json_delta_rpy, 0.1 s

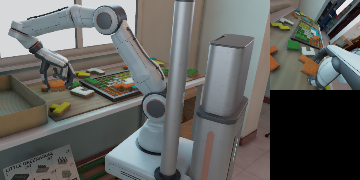R 593 9 96, 0 0 -100, -63 -78 0, 63, tips 21 24 176, 34 108 178, 9 108 177, -14 58 84, -30 58 76. Base. Camera -340 865 570, 47 -80 -37, -85 -52 4

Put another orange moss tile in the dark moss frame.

{"arm": {"grip": 0.36, "ring": {"ring_x": 0.0, "ring_y": 0.3, "ring_z": -1.1}}}
